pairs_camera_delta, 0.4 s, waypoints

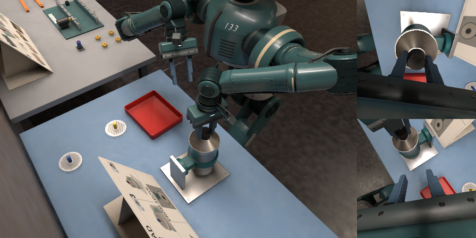R 12 -126 928, 14 93 33, -96 21 -18, 40. L 83 42 907, 0 65 76, -90 33 -28, 35. Base. Camera 928, 0 -65 -76

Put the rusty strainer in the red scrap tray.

R: position x=+1 y=+2 z=-1 rotation rx=+0.0 ry=+0.2 rz=+0.2 | L: position x=+0 y=-15 z=-18 rotation rx=+0.0 ry=-18.7 rz=-22.0 grip=-35 | base forward=+0 left=+0 turn_left=+0.0
